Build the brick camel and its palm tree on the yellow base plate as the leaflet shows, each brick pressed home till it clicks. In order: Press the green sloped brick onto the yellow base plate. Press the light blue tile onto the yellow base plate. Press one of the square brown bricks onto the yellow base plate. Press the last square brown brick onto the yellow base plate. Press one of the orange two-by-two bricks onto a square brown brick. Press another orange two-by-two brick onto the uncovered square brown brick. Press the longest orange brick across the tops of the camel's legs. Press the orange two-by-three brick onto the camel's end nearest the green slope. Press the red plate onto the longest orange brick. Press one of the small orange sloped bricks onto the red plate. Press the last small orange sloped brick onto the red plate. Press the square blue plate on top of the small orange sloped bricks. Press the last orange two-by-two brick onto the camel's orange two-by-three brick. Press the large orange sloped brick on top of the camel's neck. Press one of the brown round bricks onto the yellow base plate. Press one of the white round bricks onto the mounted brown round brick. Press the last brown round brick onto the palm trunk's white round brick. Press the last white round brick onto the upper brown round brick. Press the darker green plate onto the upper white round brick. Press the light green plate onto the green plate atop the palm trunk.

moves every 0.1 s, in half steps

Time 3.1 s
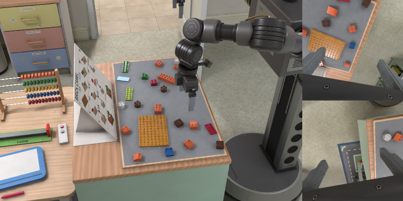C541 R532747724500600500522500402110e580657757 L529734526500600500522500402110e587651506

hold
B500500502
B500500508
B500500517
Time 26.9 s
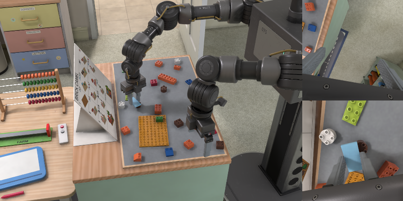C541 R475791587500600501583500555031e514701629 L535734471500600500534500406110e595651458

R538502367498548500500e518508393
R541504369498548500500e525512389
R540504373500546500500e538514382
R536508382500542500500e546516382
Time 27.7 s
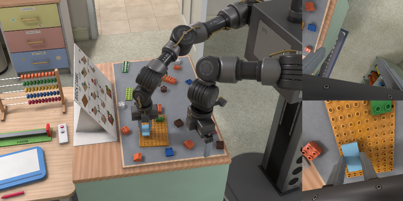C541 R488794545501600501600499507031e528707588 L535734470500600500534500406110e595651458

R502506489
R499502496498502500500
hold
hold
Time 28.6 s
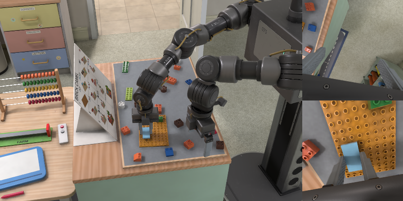C541 R489796544500600500600500505031e529709586 L535734471500600500534500406110e595651458

R500516500
R498510500
R500510500
R500512500
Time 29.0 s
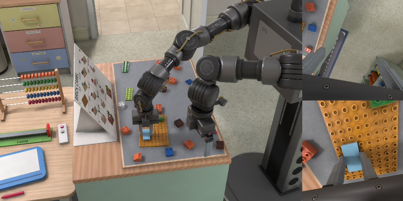C541 R489798544500600500600500505031e530711585 L535733471500600500534500406110e595651458

R500512500502500500500
R500514500
hold
hold
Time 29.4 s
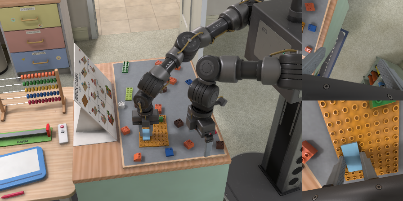C541 R488798544500600500600500505031e532711584 L535733471500600500534500406110e595651458

hold
hold
R500506500
R500502500
R500500500
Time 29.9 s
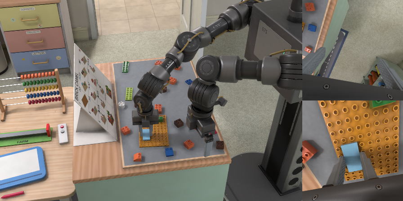C541 R488798544500600500600500505031e531711584 L535734471500600500534500406110e595651458

R500498500500500500510
R502498501500500500509
hold
hold
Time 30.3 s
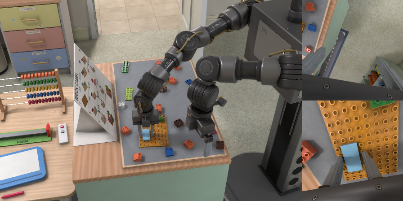C541 R489798544500600501600500505040e531711585 L535734471500600500534500406110e595651458

R500498500
R498492500
R498484500500500500469
hold
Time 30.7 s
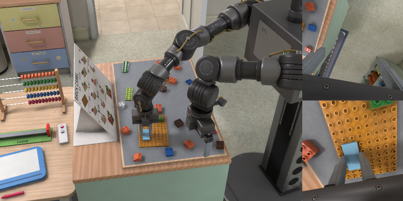C541 R488796544500600500600500505019e530710585 L535734471500600500534500406110e595651458

hold
R502500501
hold
R500506502
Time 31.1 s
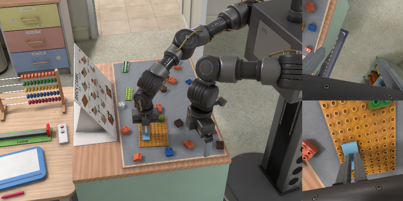C541 R489796544500600500600500505008e530709586 L535734471500600500534500406110e595651458

R499514502
R500518500
R500518498
R502524500
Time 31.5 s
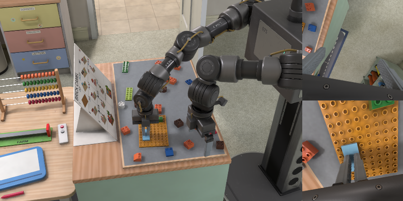C541 R488798544499600500600501504008e531711584 L536733471500600500534500406110e595651458

R502532500
R502532500
R502536500
hold
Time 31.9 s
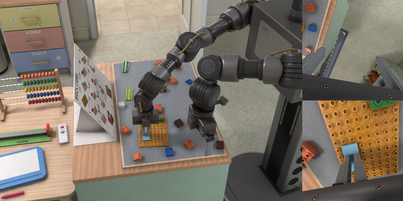C541 R488798544499600500600501504008e532712583 L536733471500600500534500406110e595651458

hold
hold
R507500502500498498500
R518468508501494498500
R542456521500484498500
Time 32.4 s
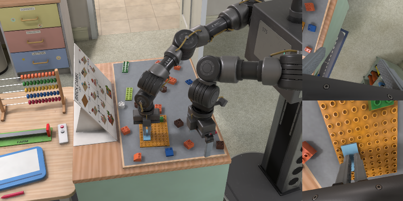C541 R490797545500600501600500506008e528709588 L535734470500600500534500406110e595651458

R568460533500474500500
R591474546498466500540e449472605
R604484549498460500500e464462589
R609494552500458498500e477446567 Le500500500
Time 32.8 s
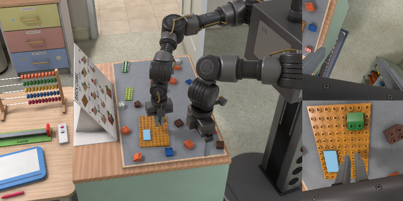C541 R505791552499600500596501527017e519702608 L535733471500600500534500406110e595651458

R605502551501460498500e488450544
R591502544501466498500e493468530
R570504535501474498500e494486520
R542500521501484498500
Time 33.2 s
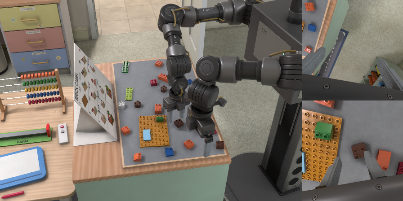C541 R523791561499600500587501549048e517695615 L535733471500600500534500406110e595651458

R519502510
hold
hold
hold
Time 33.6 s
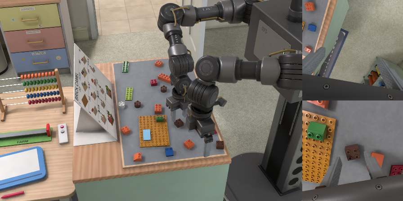C541 R525791562500600501586500551048e517695615 L535734471500600500534500406110e595651457

R500516502
R500534502
R500544502
R500536500
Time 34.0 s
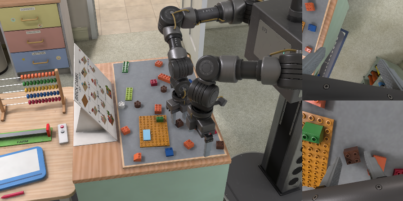C541 R525796562500600501586500551048e517699615 L535733471500600500534500406110e595651457

R500524500
R500512500498500500460
R500504500498500500460
R502502500500500500460
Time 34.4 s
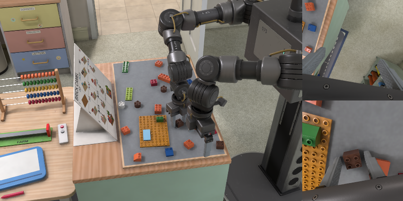C541 R525800562500600500586500551043e517702615 L535733471500600500534500406110e595651457

R500500500500500500460
R500500500500500500469
hold
R500496500
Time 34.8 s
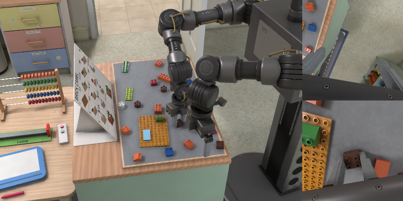C541 R525800562500600500586500551031e517702615 L535734471500600500534500406110e595651457

R500480500
R491464496500506500500
R461462483500526500500
R429472470500548500500
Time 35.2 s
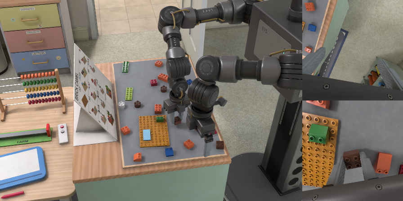C541 R521794560500600500591500541031e516698615 L535733471500600500534500406110e595651457

R415488463500556500500
R417502464500554500500
R438508474500542502500
R461506483500526502500
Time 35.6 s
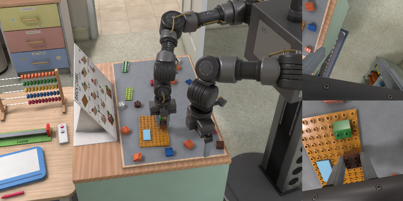C541 R506794554500600500600500509031e518700609 L535734470500600500534500406110e595651457

R479502491500514502500
R490500494500508500500
R496500499
hold
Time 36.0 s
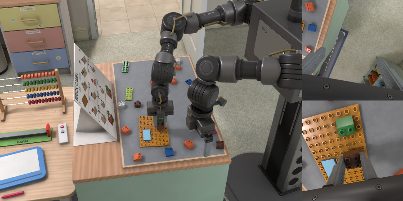C541 R504794553500600501600500504031e519701606 L535734471500600500534500406110e595651457

hold
R500500500
hold
R502504500
R504508499
R504512501500498500500
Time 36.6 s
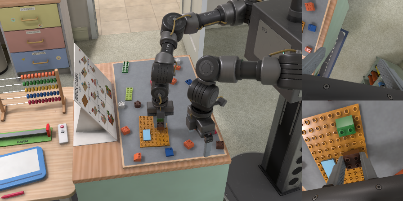C541 R504795553500600501600500504031e519702606 L535734471500600500534500406110e595651457

R502512501
R502512501
R500512500
R500510500
